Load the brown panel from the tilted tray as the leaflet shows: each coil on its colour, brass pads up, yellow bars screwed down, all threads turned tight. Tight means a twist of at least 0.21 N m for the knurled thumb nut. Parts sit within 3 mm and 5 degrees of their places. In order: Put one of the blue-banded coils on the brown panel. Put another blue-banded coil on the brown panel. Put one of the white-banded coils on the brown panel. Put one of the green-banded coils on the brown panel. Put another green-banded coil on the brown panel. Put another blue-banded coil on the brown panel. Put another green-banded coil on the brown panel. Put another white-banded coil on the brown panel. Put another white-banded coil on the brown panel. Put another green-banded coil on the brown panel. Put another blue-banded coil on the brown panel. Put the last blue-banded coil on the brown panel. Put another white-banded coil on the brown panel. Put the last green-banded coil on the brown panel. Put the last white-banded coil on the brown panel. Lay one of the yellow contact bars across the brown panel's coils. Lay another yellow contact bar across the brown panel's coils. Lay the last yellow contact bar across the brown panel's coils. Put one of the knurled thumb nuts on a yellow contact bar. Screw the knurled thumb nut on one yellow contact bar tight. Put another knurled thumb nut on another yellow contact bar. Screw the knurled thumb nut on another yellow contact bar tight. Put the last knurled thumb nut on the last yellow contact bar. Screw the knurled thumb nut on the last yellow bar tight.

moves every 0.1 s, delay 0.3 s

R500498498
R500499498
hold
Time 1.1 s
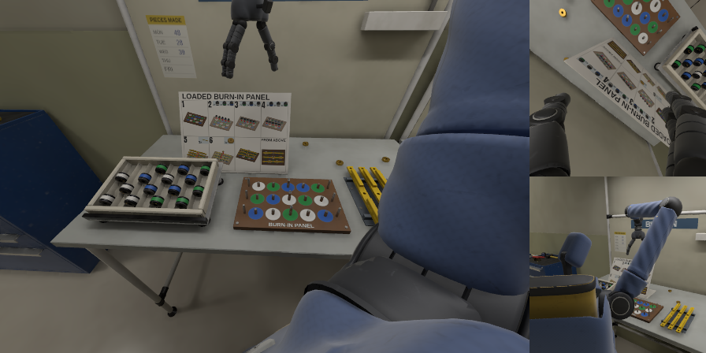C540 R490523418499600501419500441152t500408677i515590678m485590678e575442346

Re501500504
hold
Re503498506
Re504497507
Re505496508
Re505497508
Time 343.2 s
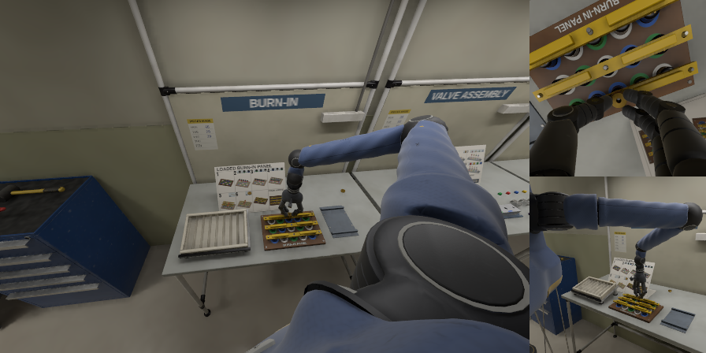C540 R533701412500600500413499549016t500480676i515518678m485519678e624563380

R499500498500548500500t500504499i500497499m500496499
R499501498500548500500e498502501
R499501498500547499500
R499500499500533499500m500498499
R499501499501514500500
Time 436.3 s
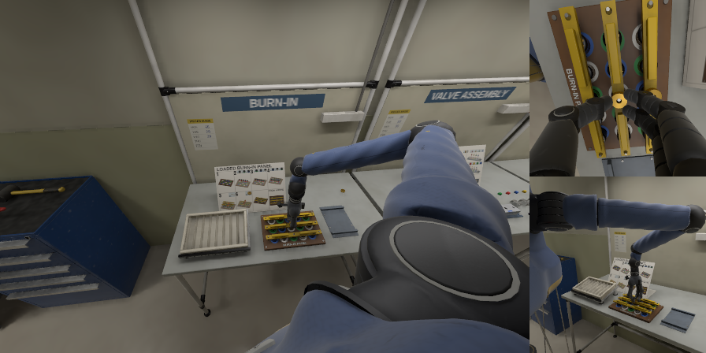C540 R535701397500600500508500600016t500480677i515519678m485519678e629566377

R499499499t500497498i500507499m500506499
R499496499t500492499i500512499m500511499
R499494499500491500500t500490499m500512499
R500495499500473500500t500492500i500506500m500506500
R501497498500459501500t500496501i500501501
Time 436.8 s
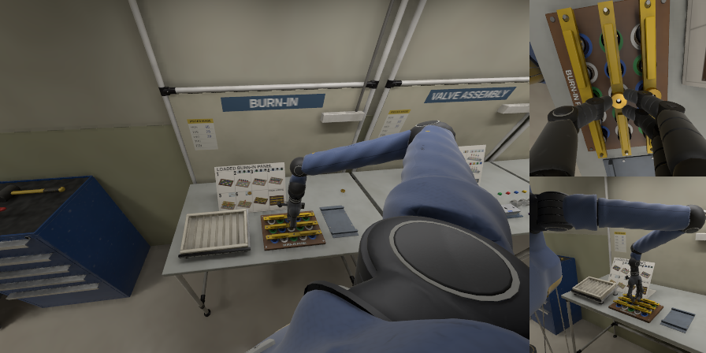C540 R534701397500600500508499600020t500479676i515521678m485521678e629566377

R501499498500453501500
R500499499500453500500t500500501e500496501
R500498500500453500500
R500498500500453500500
R500499498500453500500
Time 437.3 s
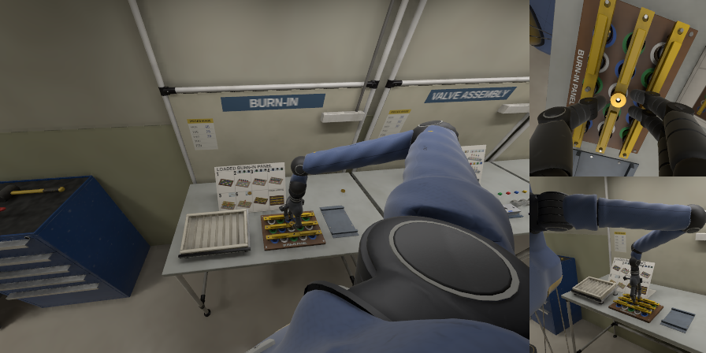C540 R535700397499600500448499586037t500469676i515529678m485529678e630565376

R500499498500453500500
R500498499500453501500
R500498499500453501500e500496500
R499498499500453500500
R499498499500453500500
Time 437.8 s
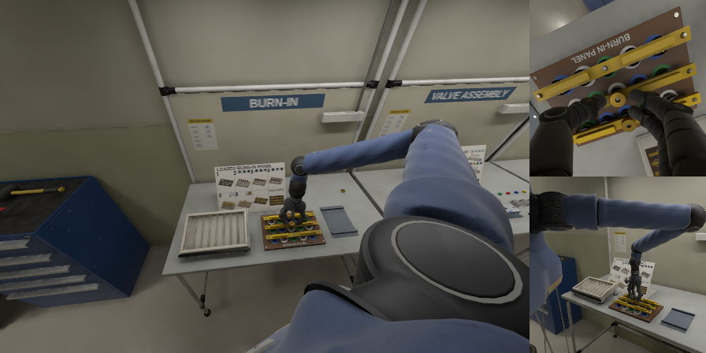C540 R535701397500600500401500515037t500470676i515529678m485529678e630565376

R499499499500453500500
R499499499500453501500
R499499499500453501500
R500498499500453500500e498497502
R499498499500453500500
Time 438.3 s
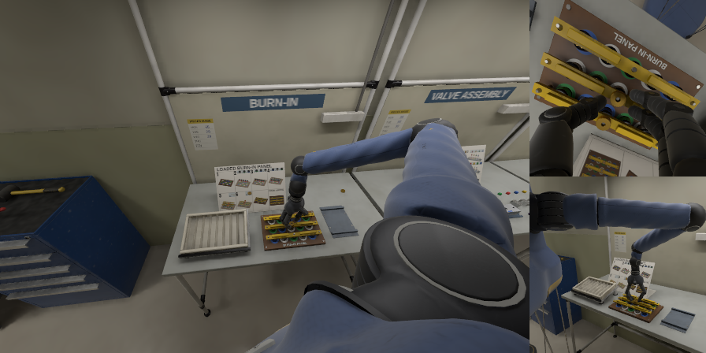C540 R535700397499600499426499433037t500470676i515529678m485529678e629565376

R498498499500453500500
R499499498500452500500
R499499499500451501500
R499499499500451501500e500496501
R500498498501464500500
